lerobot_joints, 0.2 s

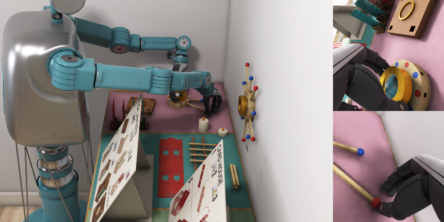R joints 86 6 -108 44 84 -32 17, 667 -39 20, 0 -1 -100, 87 49 0, 20, tips 11 29 124, 21 65 126, 4 64 125. L joints 70 5 -36 33 72 -97 -125, 567 100 39, 18 -19 -97, 72 69 0, 63, tips 15 -7 124, 21 -85 125, 4 -85 125. Torso joints 287. Base. Camera -50 -1600 1067, 27 81 -52, 95 -31 1
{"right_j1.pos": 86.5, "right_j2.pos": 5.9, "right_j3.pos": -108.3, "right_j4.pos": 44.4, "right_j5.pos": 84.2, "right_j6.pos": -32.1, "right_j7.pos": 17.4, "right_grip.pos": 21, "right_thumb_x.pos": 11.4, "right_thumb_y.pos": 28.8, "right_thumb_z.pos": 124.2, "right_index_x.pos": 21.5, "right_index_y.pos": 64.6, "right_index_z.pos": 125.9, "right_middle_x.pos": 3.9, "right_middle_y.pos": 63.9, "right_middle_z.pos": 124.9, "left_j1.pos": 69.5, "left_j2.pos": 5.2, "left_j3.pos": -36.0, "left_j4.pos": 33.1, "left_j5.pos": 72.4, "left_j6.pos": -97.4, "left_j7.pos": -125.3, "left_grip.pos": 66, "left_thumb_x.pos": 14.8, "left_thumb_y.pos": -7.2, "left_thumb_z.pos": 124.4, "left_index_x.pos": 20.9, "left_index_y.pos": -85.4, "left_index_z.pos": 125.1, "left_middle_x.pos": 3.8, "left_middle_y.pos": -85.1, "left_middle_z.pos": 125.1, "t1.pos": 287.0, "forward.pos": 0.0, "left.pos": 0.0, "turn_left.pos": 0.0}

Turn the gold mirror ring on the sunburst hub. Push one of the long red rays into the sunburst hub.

{"right_j1.pos": 86.5, "right_j2.pos": 4.8, "right_j3.pos": -108.4, "right_j4.pos": 44.4, "right_j5.pos": 83.6, "right_j6.pos": -32.4, "right_j7.pos": 19.0, "right_grip.pos": 21, "right_thumb_x.pos": 15.6, "right_thumb_y.pos": 29.8, "right_thumb_z.pos": 124.3, "right_index_x.pos": 21.4, "right_index_y.pos": 64.7, "right_index_z.pos": 125.9, "right_middle_x.pos": 4.0, "right_middle_y.pos": 63.8, "right_middle_z.pos": 125.0, "left_j1.pos": 69.3, "left_j2.pos": 4.8, "left_j3.pos": -36.4, "left_j4.pos": 31.8, "left_j5.pos": 71.8, "left_j6.pos": -96.2, "left_j7.pos": -126.2, "left_grip.pos": 50, "left_thumb_x.pos": 16.3, "left_thumb_y.pos": -28.2, "left_thumb_z.pos": 122.5, "left_index_x.pos": 21.1, "left_index_y.pos": -71.2, "left_index_z.pos": 124.3, "left_middle_x.pos": 4.3, "left_middle_y.pos": -78.0, "left_middle_z.pos": 124.1, "t1.pos": 286.4, "forward.pos": 0.0, "left.pos": 0.0, "turn_left.pos": 0.0}
